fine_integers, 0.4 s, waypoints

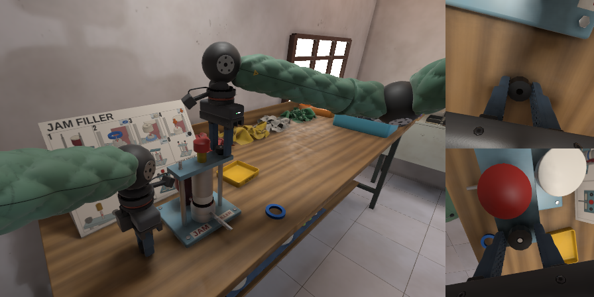R 727 -41 201, 0 0 -100, 100 5 0, 39. L 726 189 20, 0 0 -100, -100 0 0, 29. Base. Camera 330 309 443, 68 -61 -42, -66 -75 2
72695,-4135,20074,21640,22745,-58,3900,72558,18877,1954,22213,-22208,-42,2863,0,0,0

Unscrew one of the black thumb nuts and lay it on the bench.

72754,-4124,20031,21637,22747,-65,0,72639,18883,1957,22202,-22198,-39,4963,7,-7,0
